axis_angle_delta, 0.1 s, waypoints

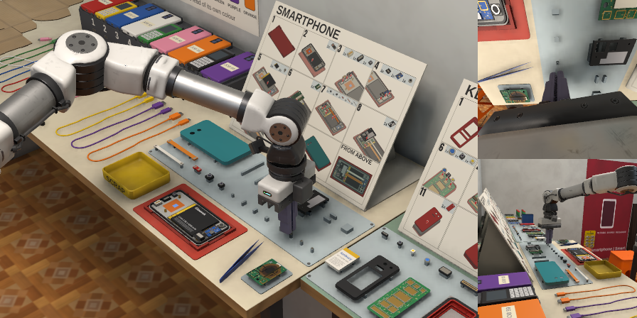R 736 -283 27, 1 0 -100, 100 -9 1, 3. Camera -232 -897 949, 67 49 -56, 57 -82 -5

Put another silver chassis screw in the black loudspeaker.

position: 0.0 0.0 0.0; rotation: 0.25 0.06 0.97 0.6; gripper: 0.0
